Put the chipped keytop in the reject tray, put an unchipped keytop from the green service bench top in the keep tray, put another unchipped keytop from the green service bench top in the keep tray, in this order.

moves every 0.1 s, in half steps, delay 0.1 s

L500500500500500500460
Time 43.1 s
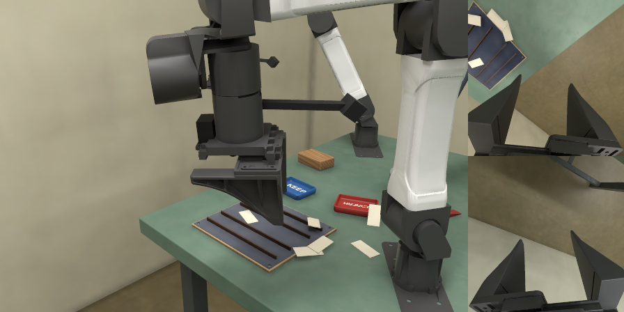C522 R507579547503600499485499401075 L515567372499600500484500401075

L504502506498508504460
L508504518496520510466
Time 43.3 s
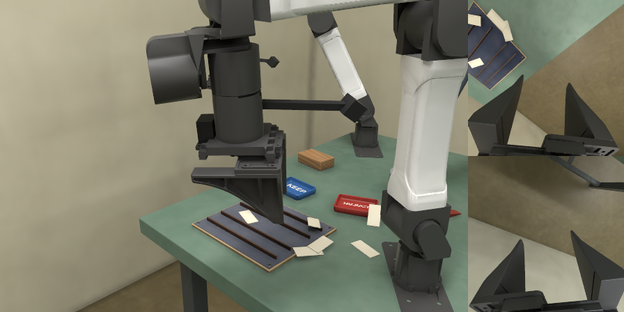C522 R507579547503600499485499401075 L515567372499600500484500401058

L514506528496528508500
L516508536496534502500
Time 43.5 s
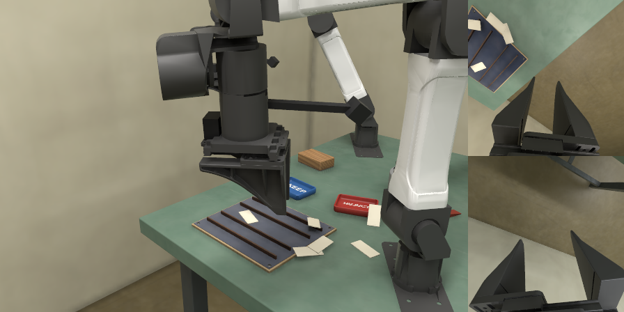C522 R507579546503600499485499401075 L516567374495600499476498403034

L518512542496536500500
L522516548496538500500
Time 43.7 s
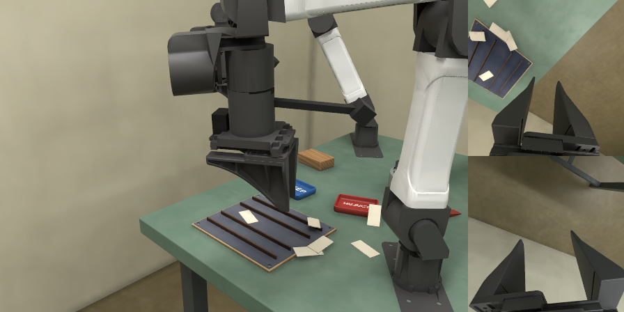C522 R507579546503600499485499401075 L517568378495600499465497406034

L524518550496538502500
L524520550494540504500
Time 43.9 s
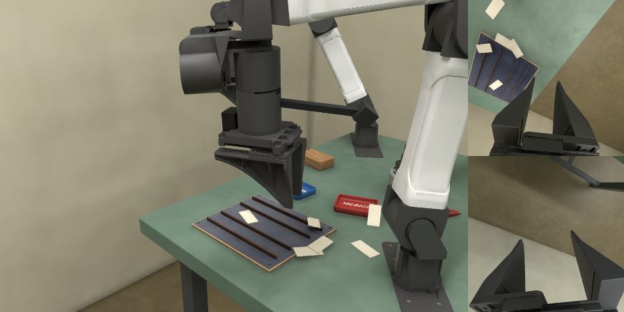C522 R507579547503600499485499401075 L520570384495600498454496412034

L524520550494540506500
L524520552496542506500
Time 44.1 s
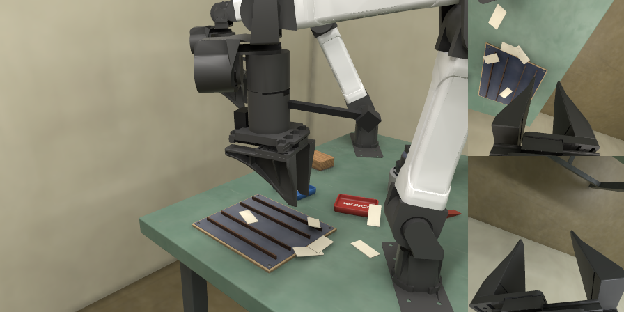C522 R507579547503600499485499401075 L522572389494600497443494418034

L524522552496542506500
L524522550494542506500
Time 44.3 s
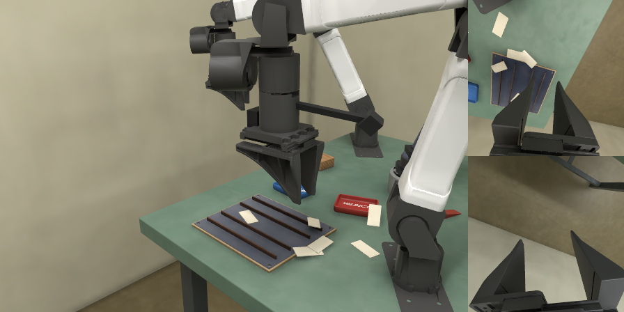C522 R507579546503600499485499401075 L525573395492600498432493427034

L522524550494544506500
L520526548496542506500
